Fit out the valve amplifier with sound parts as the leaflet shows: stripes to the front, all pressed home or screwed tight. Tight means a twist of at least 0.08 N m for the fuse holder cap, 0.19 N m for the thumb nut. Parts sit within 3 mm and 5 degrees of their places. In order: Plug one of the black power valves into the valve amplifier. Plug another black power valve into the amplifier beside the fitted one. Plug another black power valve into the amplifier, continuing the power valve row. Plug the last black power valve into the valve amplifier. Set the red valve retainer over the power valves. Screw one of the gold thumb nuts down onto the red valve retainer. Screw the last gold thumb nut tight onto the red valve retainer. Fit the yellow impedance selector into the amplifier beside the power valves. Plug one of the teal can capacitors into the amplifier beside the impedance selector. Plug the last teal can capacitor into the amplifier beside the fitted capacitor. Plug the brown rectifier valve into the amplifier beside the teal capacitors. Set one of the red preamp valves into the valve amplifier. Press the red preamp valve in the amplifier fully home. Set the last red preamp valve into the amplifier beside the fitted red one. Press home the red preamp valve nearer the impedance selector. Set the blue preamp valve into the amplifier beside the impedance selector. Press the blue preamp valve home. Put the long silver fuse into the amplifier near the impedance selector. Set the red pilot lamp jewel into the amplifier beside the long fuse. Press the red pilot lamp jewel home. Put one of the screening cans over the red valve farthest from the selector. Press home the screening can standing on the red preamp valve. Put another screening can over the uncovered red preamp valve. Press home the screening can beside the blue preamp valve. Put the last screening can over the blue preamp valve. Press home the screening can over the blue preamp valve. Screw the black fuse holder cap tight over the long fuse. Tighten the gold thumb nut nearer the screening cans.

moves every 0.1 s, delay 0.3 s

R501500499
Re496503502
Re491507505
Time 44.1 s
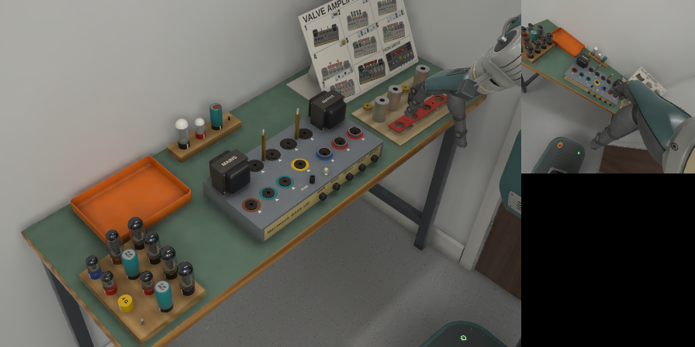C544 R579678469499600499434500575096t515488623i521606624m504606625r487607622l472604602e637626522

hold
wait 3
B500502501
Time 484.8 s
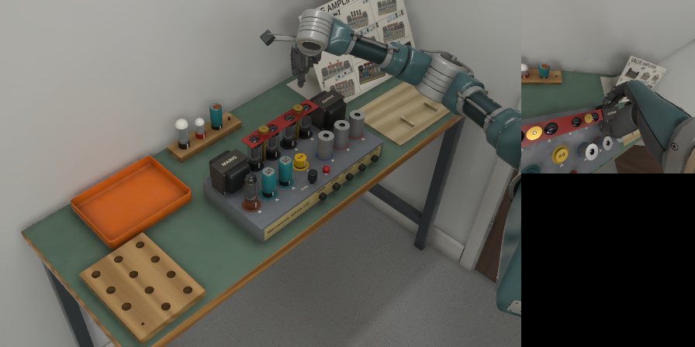C544 R522723568500600500493500600033t515523624i524571625m506571626r490541566l478539559e602705540

hold
hold
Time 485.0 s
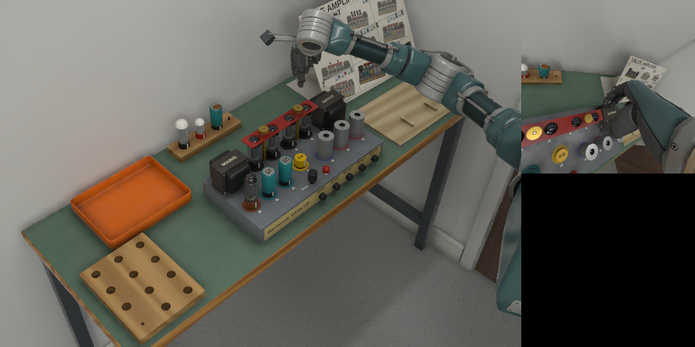C544 R522723568500600500493500600033t515523624i524571625m506571626r490541566l478539559e602705540

done
